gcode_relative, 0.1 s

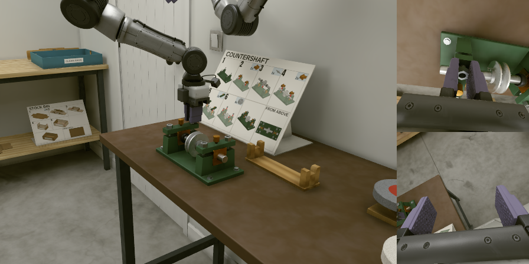R 593 -162 454, 25 72 -64, 94 -34 -1, 94. L 196 1 107, 0 0 -100, -100 0 0, 16. Base. Camera -651 594 437, 76 -55 -34, -58 -81 2

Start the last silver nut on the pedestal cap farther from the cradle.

T2 G91 G1 X-0.3 Y-0.1 Z0.0 A0.0 B0.0 C-1.1 S0.1
